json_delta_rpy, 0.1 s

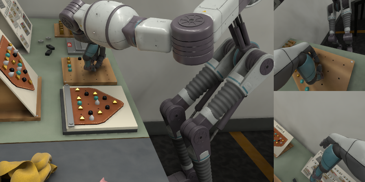R 773 -186 1200, 0 0 -100, 100 0 0, 119, tips 21 -14 152, 30 130 154, 6 130 155. L 584 46 796, 4 3 -100, 73 68 5, 7, tips 24 -39 133, 27 -78 135, 9 -54 93. Camera 1036 1355 1357, -40 -81 -42, -91 41 8

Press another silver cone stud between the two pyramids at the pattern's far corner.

{"left": {"position": {"x": 0.3, "y": 0.2, "z": -1.3}, "grip": 0.00}}
